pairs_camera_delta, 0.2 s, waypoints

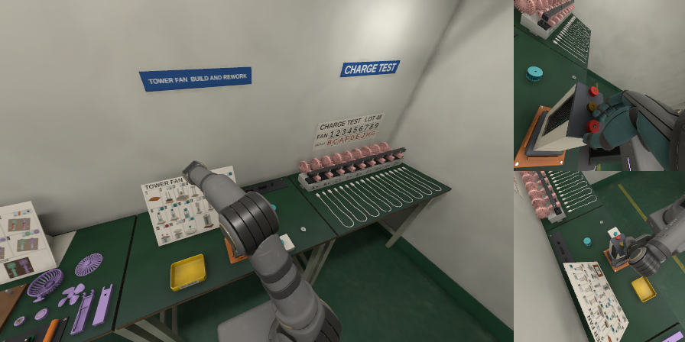R -89 158 657, 0 80 60, 99 9 -12, 30, tips 13 17 105, 20 60 105, 5 61 105. Base. Camera 776, 0 -80 -60

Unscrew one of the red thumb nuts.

position x=+0 y=+0 z=+0 rotation rx=-0.1 ry=-0.1 rz=+0.2 grip=-10 thumb thumb_x=+0 thumb_y=+6 thumb_z=+0 index index_x=+0 index_y=-5 index_z=+0 middle middle_x=+0 middle_y=-5 middle_z=+0 | base forward=+0 left=+0 turn_left=+0.0
